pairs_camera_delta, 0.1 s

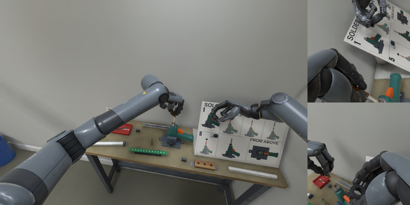R 286 64 626, -80 55 25, -19 -62 76, 23, tips 16 28 123, 25 67 124, 6 67 124, -14 43 56. L 107 51 685, 7 74 66, -90 33 -28, 0, tips 17 -38 123, 24 -53 124, 6 -55 124, -14 -43 56. Base. Camera 708, 0 -78 -63

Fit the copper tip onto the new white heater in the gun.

R: position x=+0 y=+0 z=+0 grip=-15 thumb thumb_x=+2 thumb_y=+15 thumb_z=-4 index index_x=+0 index_y=-8 index_z=-2 middle middle_x=+0 middle_y=-8 middle_z=-3 ring ring_x=+0 ring_y=+0 ring_z=+0 | L: position x=+0 y=+1 z=+1 grip=+1 thumb thumb_x=+0 thumb_y=-8 thumb_z=-3 index index_x=+0 index_y=+4 index_z=-2 middle middle_x=+0 middle_y=+4 middle_z=-2 ring ring_x=+0 ring_y=+0 ring_z=+0 | base forward=+0 left=+0 turn_left=+0.0
